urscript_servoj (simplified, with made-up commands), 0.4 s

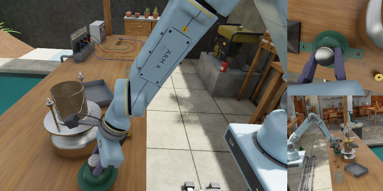R joints -13 40 -11 113 94 16 67, 617 77 87, 46 17 -87, 37 -93 1, 36. Torso joints 577. Base. Camera 504 343 460, -1 -84 -55, -100 -2 5
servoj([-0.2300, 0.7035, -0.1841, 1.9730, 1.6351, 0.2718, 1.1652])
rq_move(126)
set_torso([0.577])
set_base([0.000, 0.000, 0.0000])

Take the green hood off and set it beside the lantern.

servoj([-0.2687, 0.7616, -0.2362, 1.9779, 1.8223, 0.3290, 0.9684])
rq_move(163)
